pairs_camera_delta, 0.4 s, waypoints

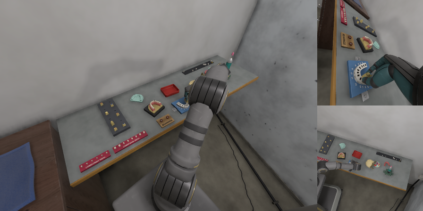R 165 -34 774, -2 67 74, -97 -21 16, 4, tips 13 27 104, 13 49 106, 6 38 52. Base. Head -39 48. Camera 608, 0 -67 -74

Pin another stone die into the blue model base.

position x=+0 y=+4 z=+5 rotation rx=+0.0 ry=+0.1 rz=-0.1 grip=-4 thumb thumb_x=+1 thumb_y=+9 thumb_z=-3 index index_x=+1 index_y=-8 index_z=-3 middle middle_x=+0 middle_y=+0 middle_z=+0 | base forward=+0 left=+0 turn_left=+0.0
